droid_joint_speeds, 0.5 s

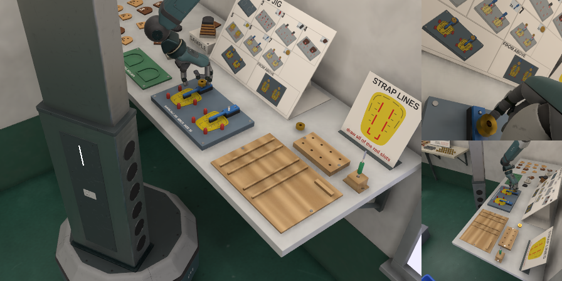R joints 60 93 127 -78 2, 199 -211 878, 2 0 -100, 47 -88 1, 37, tips 15 11 124, 15 83 125, 7 44 74. Torso joints 954. Base. Camera -982 -786 1823, 68 30 -67, 42 -91 2

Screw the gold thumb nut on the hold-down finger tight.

[0.09, 0.04, 0.04, -0.06, -0.05, 0.61, 0.000, 0.000, 0.000, 0.000, 0.000, 0.000, 0.000, 0.000, 0.000, 0.000, 0.000, 0.000, 0.000]
